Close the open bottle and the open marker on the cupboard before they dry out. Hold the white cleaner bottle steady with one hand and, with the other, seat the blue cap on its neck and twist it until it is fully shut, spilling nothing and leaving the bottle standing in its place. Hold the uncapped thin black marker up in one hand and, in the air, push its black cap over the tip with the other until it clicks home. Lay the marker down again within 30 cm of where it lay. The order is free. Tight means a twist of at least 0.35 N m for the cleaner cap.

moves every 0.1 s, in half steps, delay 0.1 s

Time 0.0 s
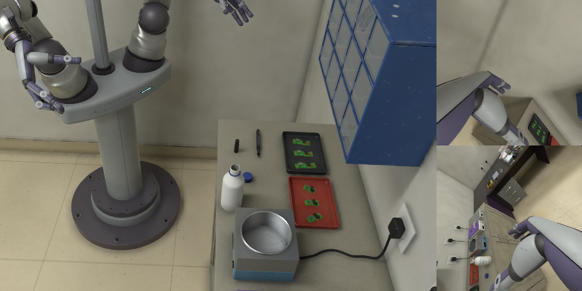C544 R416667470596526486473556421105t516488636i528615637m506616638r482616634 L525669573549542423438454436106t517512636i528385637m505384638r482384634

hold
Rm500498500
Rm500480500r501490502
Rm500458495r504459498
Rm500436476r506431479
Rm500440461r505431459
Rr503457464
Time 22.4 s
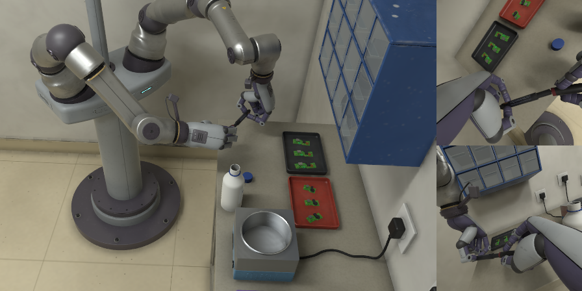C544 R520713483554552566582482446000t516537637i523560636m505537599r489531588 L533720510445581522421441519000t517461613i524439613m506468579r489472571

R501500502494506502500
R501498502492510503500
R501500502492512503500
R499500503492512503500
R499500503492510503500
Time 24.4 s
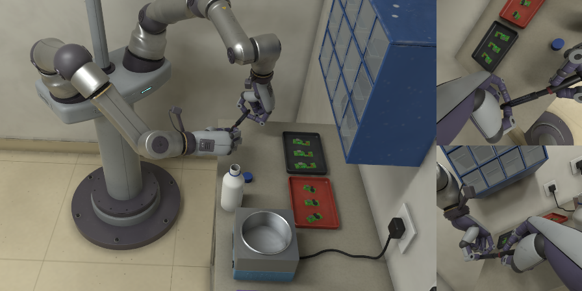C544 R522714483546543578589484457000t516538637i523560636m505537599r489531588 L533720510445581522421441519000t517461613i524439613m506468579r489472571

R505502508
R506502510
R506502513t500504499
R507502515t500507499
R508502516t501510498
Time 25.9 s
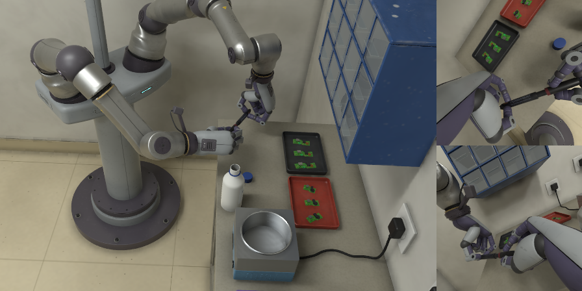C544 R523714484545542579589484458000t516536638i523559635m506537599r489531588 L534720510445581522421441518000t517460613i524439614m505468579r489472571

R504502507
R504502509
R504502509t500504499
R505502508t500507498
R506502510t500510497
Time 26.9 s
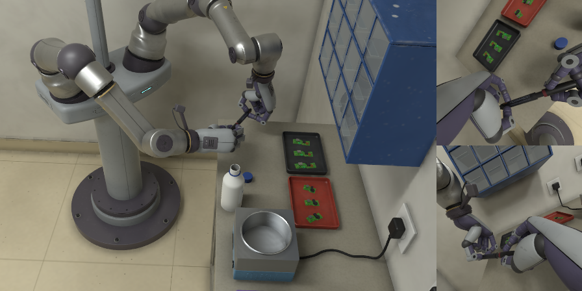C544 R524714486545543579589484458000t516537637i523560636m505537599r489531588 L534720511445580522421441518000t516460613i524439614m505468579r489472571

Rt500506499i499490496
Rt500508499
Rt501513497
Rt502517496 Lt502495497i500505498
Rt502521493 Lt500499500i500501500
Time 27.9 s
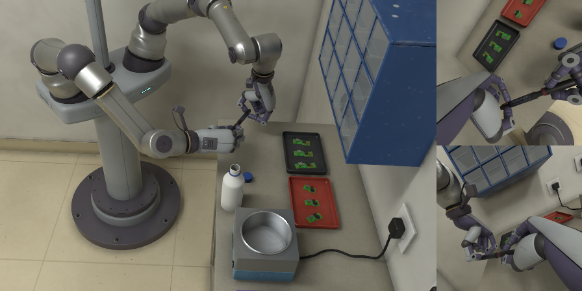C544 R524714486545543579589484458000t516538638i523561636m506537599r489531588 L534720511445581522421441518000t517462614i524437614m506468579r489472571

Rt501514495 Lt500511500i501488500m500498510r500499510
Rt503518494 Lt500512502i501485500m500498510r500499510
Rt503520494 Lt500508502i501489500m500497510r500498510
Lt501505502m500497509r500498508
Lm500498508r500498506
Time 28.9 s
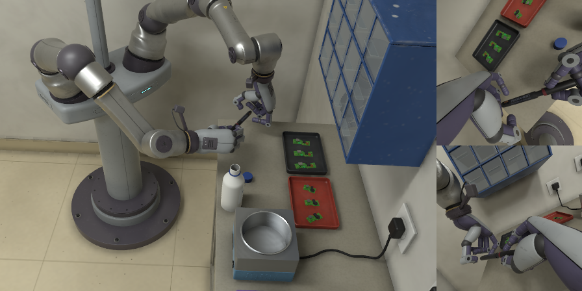C544 R524714486545543578589484458000t516538637i523560636m505537599r489531588 L534720511444580521421441518020t517478616i526419614m505464598r489469588

L509492506477486508500
L512492507472484508500
L513490509470484509500
L511492510470484512500
L510494512469482511500
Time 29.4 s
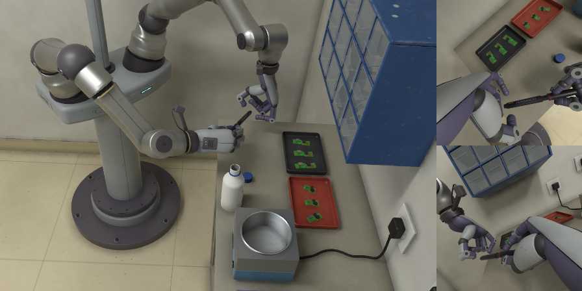C544 R524714486545542579589484458000t516538637i523560636m505537599r489531588 L536718511438578497423440521020t518478616i526419614m505464598r489469588

L510496512469482511500
L510496512470482509500
R500502500 L510500515472482511500
L508500516472484511500
L510502515469482511500
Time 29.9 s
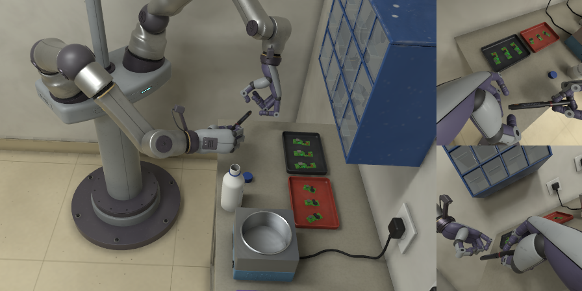C544 R524714486545543578589484458000t516538637i523560636m506537599r489531588 L539717513433566465426439527020t518478616i526419614m506464598r489469588

L508504516469482511500
L506506517472482511500
L505506516472484511500
L504508517470484509500
L504510517469482511500
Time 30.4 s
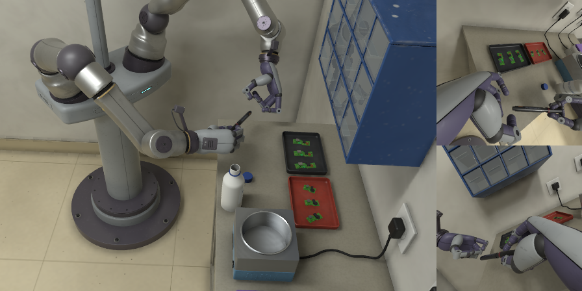C544 R524715486545543579589484458000t516538637i523560636m505537599r489531588 L541717516435545439427439532020t518478616i526419614m506464598r489469588

L503508512475484509500
L503504505487492506500
hold
hold
L500500500
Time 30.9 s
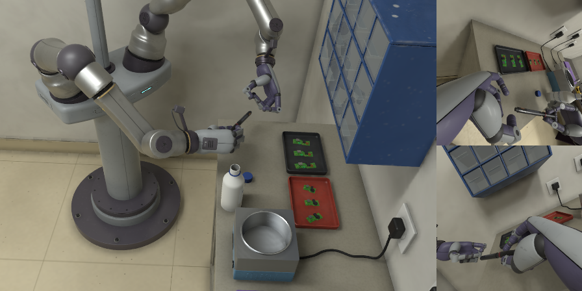C544 R524715486545543578589484458000t516538637i523560636m506537599r489531588 L542718518440530426427441535020t518478616i526419614m505464598r489469588

Lt500501503i500497506m500498503
Lt503508512i501488517m500489516
Lt500519519i502471521m500461535
Lt499529516i502471516m500442535
Lt495526507i502478506m500435522
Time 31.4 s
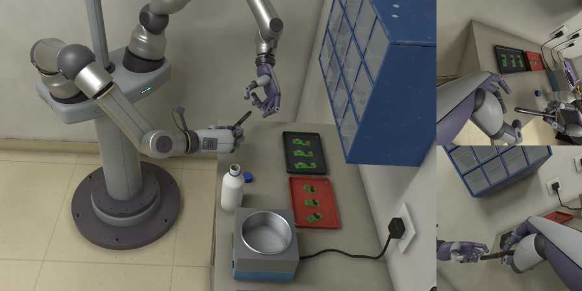C544 R524715486545543578589484458000t516538637i523560636m505537599r489531588 L542718518440530426427441535053t519490632i527399634m506442625r489469588

Lt501516501i501492501
Lt501506500m500476500
Lt500502500
Lt499501500m500496500
Li500499500
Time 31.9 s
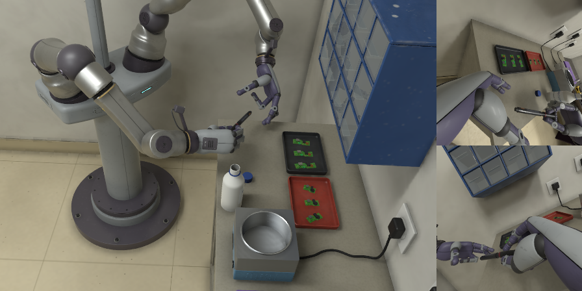C544 R524715486545543578589484458000t516538637i523560636m506537599r489531588 L542718518440530426427441535106t517512636i528385637m506385638r489469588

hold
Lt500495501i500503501m500501500
L499502491496502500500t500489501i499510501m500507500
L495506482494502502500t500488501i499513501m500512500
L494506475494502502500t500488500i499511500m500512500
L491502475494502502500t499489500i499510500m500511500
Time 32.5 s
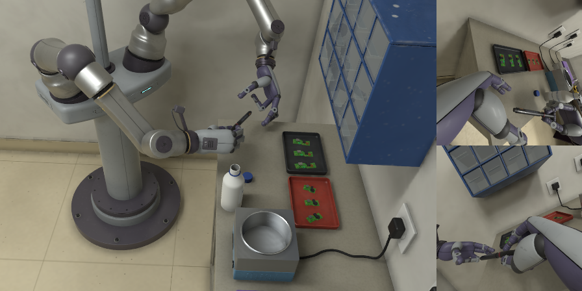C544 R524715486545543578589484458000t516538637i523560636m506537599r489531588 L541719516439528426428441537094t517503637i528394638m506390638r489469588

L491500479497502502500t499488500i499510500m500512500
L491498482t500487500i499510500m500512500
L489498483t500488500i499510500m500512500
L489498483t500490500i499510500m500512500
L491498482t500492500i499511500m500511500
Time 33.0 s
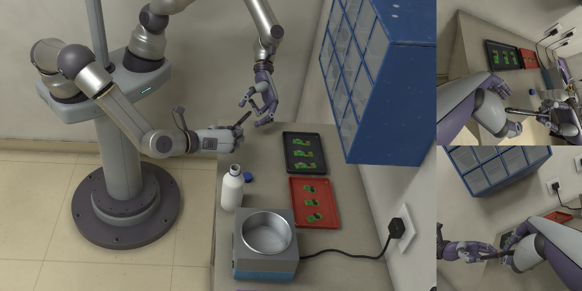C544 R524715486545543578589484458000t516538637i523560636m506537599r489531588 L539718511438525426429442540060t517485637i526409638m505409638r489469588

L491496482t500499499i500502499m500502499
L489496483t500502500i500503500m500501500
L491496482t500498500i500503500m500502500
L491496482t500494499i499506499m500505499r500500499
L492496484t500499500i500502500m500501500r500500501
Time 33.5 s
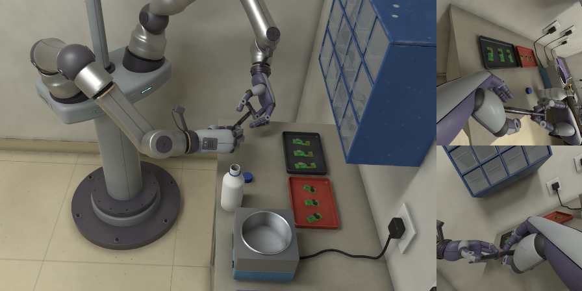C544 R524715486545543578589484458000t516538637i523560636m505537599r489531588 L536718506438525426429441540046t516480637i525418638m505417638r489469588

L494498490t500498500i500501500m500501500r500500501
Lt501494499i500503499m500503499r500501497
L499500498t501487498i499507499m500507499r500502495
Lt500501500i500499500m500500501r500500501
Lm500498501r500499503
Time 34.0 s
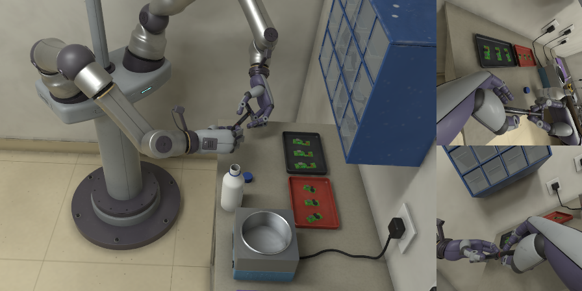C544 R524715486545543578589484458000t516538637i523560636m505537599r489531588 L535717504438525426429441540032t517471636i525424637m506423637r489470585

Lm500496501
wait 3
Lr500499501
hold
hold
Lr500500501
hold
hold
L501498497t500499500i500501500m500502500
L501496497502502499500t500496500i500504500m500505500r500501500
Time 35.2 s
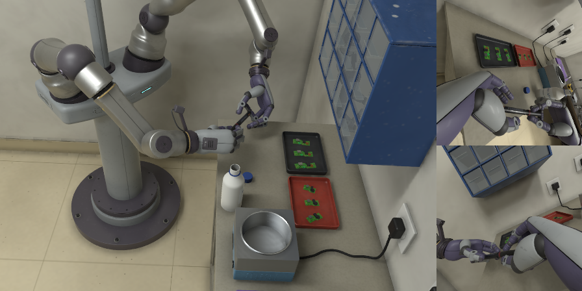C544 R524715486545543578589484458000t516538637i523560636m505537599r489531588 L535717504438525426429441540040t516476636i525421638m506420638r489469589

Lm500505500
Lt500496500i500504500m500505500r500500499
Lt500497500i500504500m500505500
Lt500497500i500504500m500505500
Lt500497500i500504500m500505500
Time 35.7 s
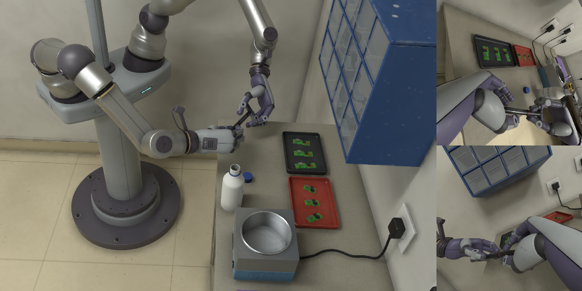C544 R524715486545543579589484458000t516538637i523560636m505537599r489531588 L535717503437526427429441540029t517472636i525426638m505427638r489469588

Lt500497500i500504500m500505500
Lt500497500i500504500m500505500
Lt500496500i500504500m500505500
Li500504500m500505500
Lt500496500i500505500m500505500
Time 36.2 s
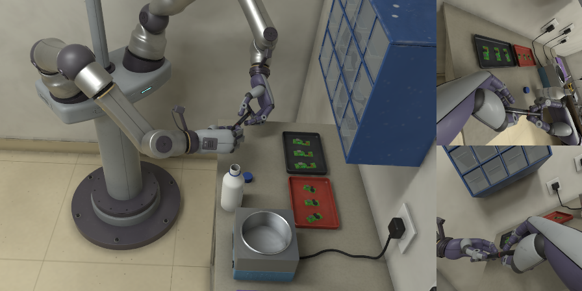C544 R524715486545543578589484458000t516538637i523560636m506537599r489531588 L535717503437526427429441540018t517468637i524432638m506435638r489469588

Lt500496500i500505500m500505500
Lt500496500i500505500m500505500
Lt500501500i500505500m500501500
Li500505500
Li500505500
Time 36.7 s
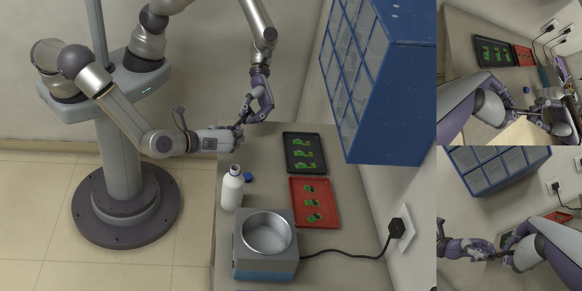C544 R524715486545543578589484458000t516538637i523560636m505537599r489531588 L535717503437526427429441540009t517464637i523439638m506440639r489469588

Lt500490497i500503498m500506497r500501499
Lt501480494i500506497m500511495r500502495
Lt502472489i499510494m500515492
Lt502475491m500515492r500501495
Lm500516491r500501495
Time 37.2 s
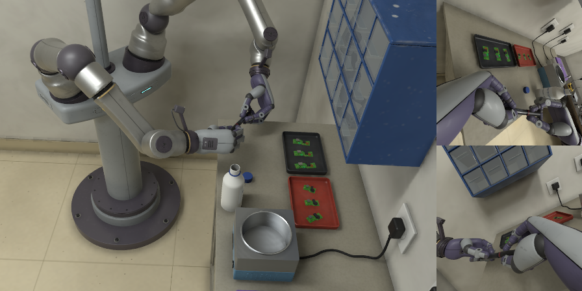C544 R524715486545543578589484458000t516538637i523560636m505537599r489531588 L535717503437526427429441540002t518461636i523445636m506440638r489471584

Li499507497r500501495
Lm500517491r500501495
Lt501477491r500501495
R501498502498500501500 Lr500501495
R499498503496500500500 Lm500517490r500501495
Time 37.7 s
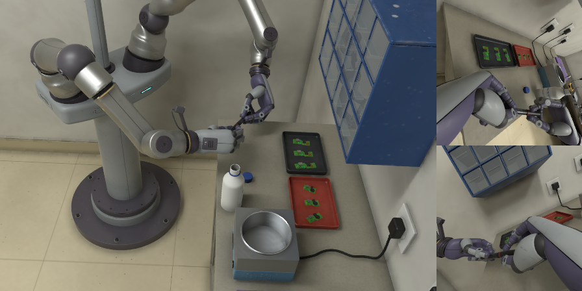C544 R524715486545543578589484458000t516538637i523561636m505537599r489531588 L535716503437526427429442540000t518460636i523445636m505440639r489472577

R498498501494500502500
R500498500492500503500 Lr500499497
R502498503
R504500507
R504502509
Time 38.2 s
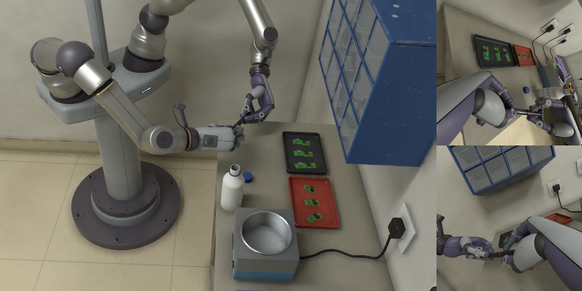C544 R524714486544547576589483458000t516538637i523561636m505537599r489531588 L535717503437526427429442540000t518460636i523445636m506440639r489472571

R505504511
R506502513500500500500t500505500
R507504515t500507499 Li500506498r500500499
R507504515t500510499
R508504516t502515497 Lt501477491m500518489
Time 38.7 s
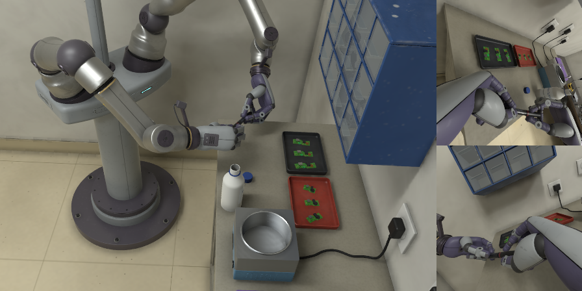C544 R525715487545547576589483458000t516536638i523559635m506537598r489531588 L535717504437526427429442540000t517460636i523446636m505440639r489472571

R509504518t503519495i499493497
R509504518t504522492
R507504519
R509504521
R510506522t501505498
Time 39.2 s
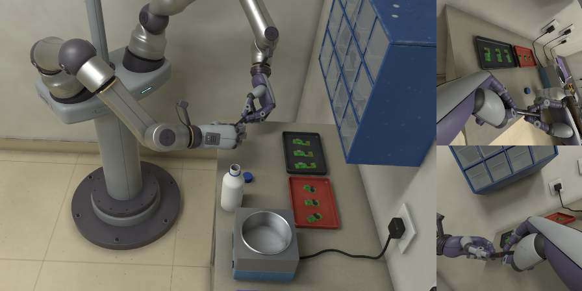C544 R526715489545547576589483457000t516537638i523560636m506537598r489531588 L536717504437526426429442540000t517460636i523446636m505440638r489472570

R510506522t501508498
R511506524t502511496
R512506526t503516495i499494498m500501505 Li500504498m500519488
R513506527t505521494m500501504 Lt503477490i499507496m500516491
R513506527i499494497
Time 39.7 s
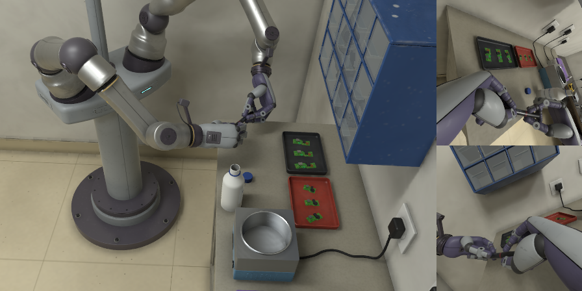C544 R527715490545547576589483457000t515536637i523558635m506536595r489531588 L536717505437526427429442540000t516460636i523446636m505440638r489472570

R512508530
R513508532
R515508531
R514508534
R515508535
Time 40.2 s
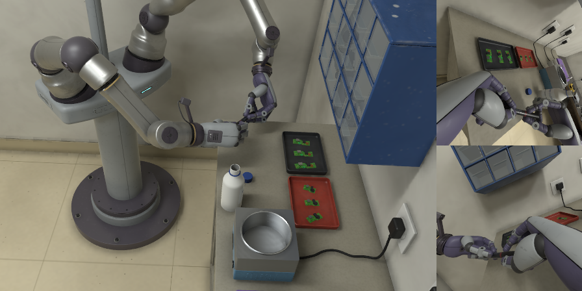C544 R528715491546547575589483457000t515537637i523559635m505536594r489531588 L537717506438527426429442539000t516458635i523446635m506439639r489472571

R517508537
R499502498500500500500 L500500500500500500500
R496502498500498500500t502505499
Rt502507499m500500503
Rt501509498i499490496m500500503
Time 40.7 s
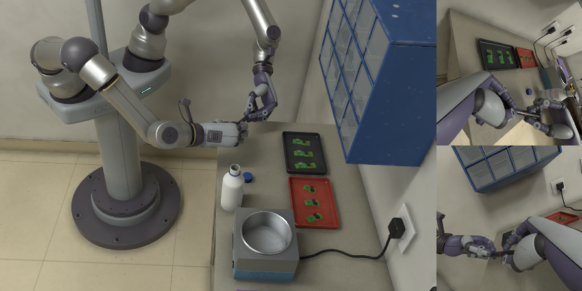C544 R527715491545547576589483457000t517538638i523561636m506536596r489531588 L538717506438527427429442539000t517459635i523446635m506439639r489472570

Rt502514496
Rt503518495i499492497m500501503
R499502503t504521493 Lt501484494i500505498m500512494
R498502501 Lt500495499i500501500m500504499
R498500501 Lt500501500i500499500m500499500
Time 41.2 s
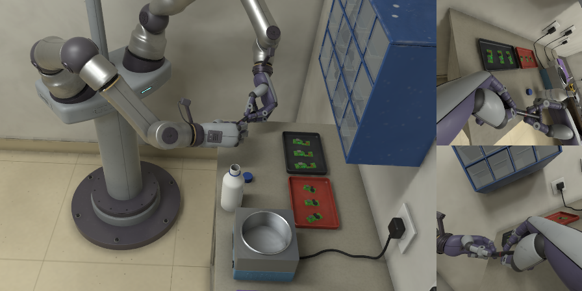C544 R527716491545547576589483458000t517538638i523561636m506536597r489531588 L538717506438527427429442539000t517459635i523446635m505438639r489472570

Lt500501500i500499500m500499500
L501500502t500502500i500498500m500498499
L510504515t500502500i500497500m500498499
R500500500 L519506533t500507500i501491501m500493499r500500504
R499500498501500502500 L527506547t500513501i502483502m500485499r500499510
